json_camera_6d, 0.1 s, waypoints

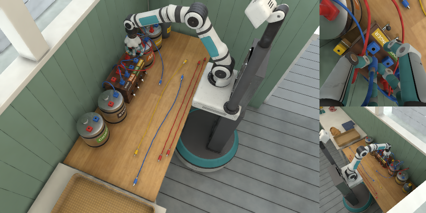R -176 -366 1543, -3 51 86, -47 75 -46, 10, tips 0 -15 146, 45 -15 151, 7 11 146, -6 9 146, -72 -23 154. Base. Camera 1395, 0 -51 -86
{"arm": {"position": [-0.176, -0.366, 1.543], "rotation": [0.880, 0.424, -0.216, -0.474, 0.748, -0.464], "gripper": 0.010, "thumb": [0.000, -0.015, 0.146], "index": [0.045, -0.015, 0.151], "middle": [0.007, 0.011, 0.146], "ring": [-0.006, 0.009, 0.146], "little": [-0.072, -0.023, 0.154]}, "base": [0.000, 0.000, 0.000]}

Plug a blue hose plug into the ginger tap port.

{"arm": {"position": [-0.177, -0.361, 1.551], "rotation": [0.880, 0.424, -0.214, -0.474, 0.748, -0.465], "gripper": 0.007, "thumb": [0.000, 0.011, 0.127], "index": [0.046, -0.015, 0.151], "middle": [-0.006, -0.009, 0.130], "ring": [0.008, -0.011, 0.129], "little": [-0.076, -0.024, 0.153]}, "base": [0.000, 0.000, 0.000]}
